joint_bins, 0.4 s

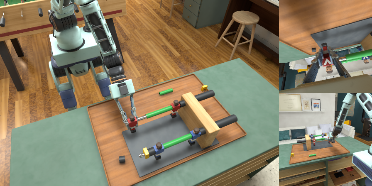R joints -15 36 9 127 39 -34 -22, 584 136 888, 73 -2 -68, 2 100 -1, 22. Torso joints 353. Base. Camera 1017 3 1592, -61 25 -75, 39 92 -2

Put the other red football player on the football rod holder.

122 130 127 125 136 128 125 23 128 128 128 128
